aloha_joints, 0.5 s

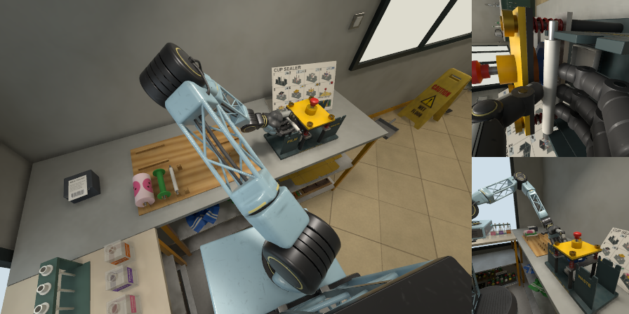R joints -28 58 -45 117 -76 31 -21, 639 -341 170, 8 -92 -39, -3 38 -92, 13, tips 0 -20 175, 30 17 178, 0 17 179, -30 17 178. Torso joints 545. Base. Head -19 53. Camera 10 179 888, 57 -20 -80, -33 -94 0
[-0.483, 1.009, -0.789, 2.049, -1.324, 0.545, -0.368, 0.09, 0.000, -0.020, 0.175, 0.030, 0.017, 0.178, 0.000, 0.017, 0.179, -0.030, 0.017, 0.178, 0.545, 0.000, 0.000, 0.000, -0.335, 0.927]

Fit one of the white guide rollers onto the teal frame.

[-0.479, 1.036, -0.784, 2.042, -1.328, 0.537, -0.344, 0.00, 0.000, -0.013, 0.172, 0.030, 0.013, 0.177, 0.000, 0.012, 0.177, -0.030, 0.014, 0.177, 0.545, 0.000, 0.000, 0.000, -0.335, 0.927]
